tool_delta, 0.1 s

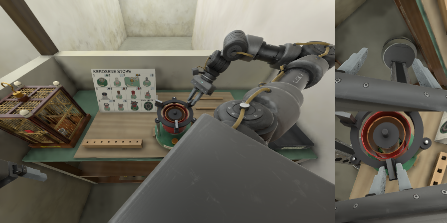R 123 397 418, -46 85 -27, -51 0 86, 23. L -418 385 35, 0 100 0, 72 0 70, 97. Base. Head -49 49. Camera 645, 0 75 66, 100 0 0

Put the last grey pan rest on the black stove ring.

R508500488500500500500 L500500500 B500500500 E501500
